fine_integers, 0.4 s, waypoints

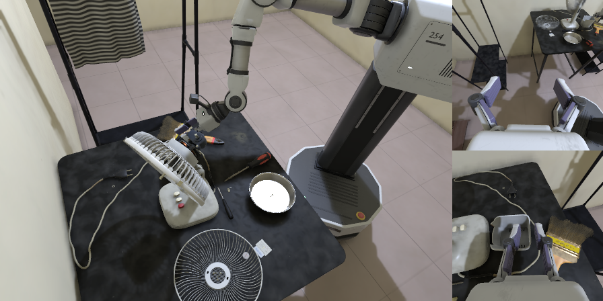R 493 -717 841, 44 -68 -59, -85 -53 -2, 27. L 545 273 1061, 51 -69 -51, -81 -58 -2, 96. Camera 1068 -445 1533, -63 -12 -77, -30 95 10
49272,-71668,84121,21601,-12080,11116,2700,54523,27277,106060,21371,-11101,12290,9600

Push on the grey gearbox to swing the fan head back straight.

50508,-64891,88401,23017,-11936,12043,7006,54501,27296,106061,21371,-11094,12304,9600
